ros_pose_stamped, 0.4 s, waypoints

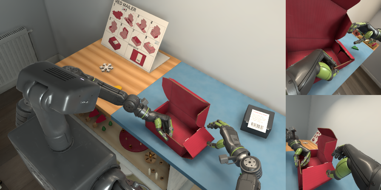R 521 -212 996, 8 71 -70, 69 46 56, 51, tips 15 13 124, 21 80 125, 4 80 125, -12 80 122, -27 83 109. L 451 -63 909, -34 -78 -52, -93 34 10, 0, tips 18 -34 124, 21 -47 124, 4 -46 124, -12 -45 120, -27 -49 109. Base. Camera -141 -454 1893, 51 47 -72, 68 -74 0
right_pose: {position: {x: 0.5206, y: -0.2124, z: 0.9959}, orientation: {x: -0.359, y: -0.848, z: -0.374, w: 0.110}}
right_gripper: {position: 0.0514}
right_thumb: {thumb_x: 0.0152, thumb_y: 0.0133, thumb_z: 0.1245}
right_index: {index_x: 0.0213, index_y: 0.0798, index_z: 0.1251}
right_middle: {middle_x: 0.0039, middle_y: 0.0796, middle_z: 0.1253}
right_ring: {ring_x: -0.0123, ring_y: 0.0803, ring_z: 0.1218}
right_little: {little_x: -0.0273, little_y: 0.0826, little_z: 0.1089}
left_pose: {position: {x: 0.4509, y: -0.0630, z: 0.9093}, orientation: {x: 0.519, y: -0.701, z: 0.245, w: 0.424}}
left_gripper: {position: 0.0000}
left_thumb: {thumb_x: 0.0184, thumb_y: -0.0337, thumb_z: 0.1235}
left_index: {index_x: 0.0215, index_y: -0.0467, index_z: 0.1241}
left_middle: {middle_x: 0.0040, middle_y: -0.0461, middle_z: 0.1237}
left_ring: {ring_x: -0.0124, ring_y: -0.0448, ring_z: 0.1203}
left_little: {little_x: -0.0275, little_y: -0.0492, little_z: 0.1092}
base: {forward: 0.0000, left: 0.0000, turn_left: 0.000}

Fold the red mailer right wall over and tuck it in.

right_pose: {position: {x: 0.4952, y: -0.2116, z: 0.9800}, orientation: {x: -0.236, y: -0.897, z: -0.372, w: 0.044}}
right_gripper: {position: 0.0513}
right_thumb: {thumb_x: 0.0153, thumb_y: 0.0134, thumb_z: 0.1245}
right_index: {index_x: 0.0213, index_y: 0.0804, index_z: 0.1252}
right_middle: {middle_x: 0.0039, middle_y: 0.0795, middle_z: 0.1253}
right_ring: {ring_x: -0.0122, ring_y: 0.0803, ring_z: 0.1215}
right_little: {little_x: -0.0271, little_y: 0.0825, little_z: 0.1087}
left_pose: {position: {x: 0.4474, y: -0.0638, z: 0.9015}, orientation: {x: 0.516, y: -0.698, z: 0.246, w: 0.430}}
left_gripper: {position: 0.0001}
left_thumb: {thumb_x: 0.0189, thumb_y: -0.0617, thumb_z: 0.1115}
left_index: {index_x: 0.0191, index_y: -0.0329, index_z: 0.1177}
left_middle: {middle_x: 0.0051, middle_y: -0.0403, middle_z: 0.1211}
left_ring: {ring_x: -0.0122, ring_y: -0.0437, ring_z: 0.1198}
